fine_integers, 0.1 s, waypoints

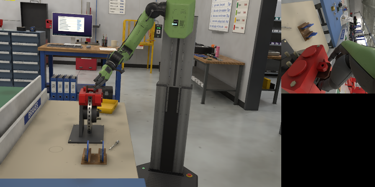R 489 -406 288, 20 -62 -76, 95 30 0, 42, tips 15 8 124, 15 86 125, 6 44 74, -10 40 66. Base. Camera 1991 127 679, -95 -17 -25, -19 98 6
48901,-40597,28767,14854,20265,-5535,4163,1526,812,12428,1533,8594,12547,619,4356,7430,-992,4038,6640,0,0,0

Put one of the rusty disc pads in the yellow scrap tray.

48878,-40511,27943,14905,20328,-5469,4160,1521,824,12430,1536,8613,12547,617,4367,7394,-990,3989,6610,40,0,-1
